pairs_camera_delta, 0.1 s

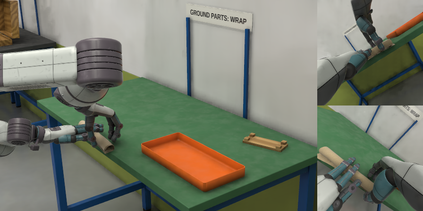R -203 123 1761, 7 93 35, 80 -26 55, 54, tips 21 21 154, 34 95 154, 9 95 155. L -301 184 1833, 44 72 53, -72 64 -27, 35, tips 72 -128 92, 37 -176 120, 6 -190 125. Base. Camera 1536, -4 -94 -34

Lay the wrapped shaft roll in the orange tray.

R: position x=+0 y=+9 z=+3 grip=-1 thumb thumb_x=+0 thumb_y=+0 thumb_z=+0 middle middle_x=+0 middle_y=-1 middle_z=-1 | L: position x=-1 y=+4 z=+2 rotation rx=-0.3 ry=-0.3 rz=+0.8 grip=-3 thumb thumb_x=+0 thumb_y=+0 thumb_z=+0 index index_x=-1 index_y=+6 index_z=+7
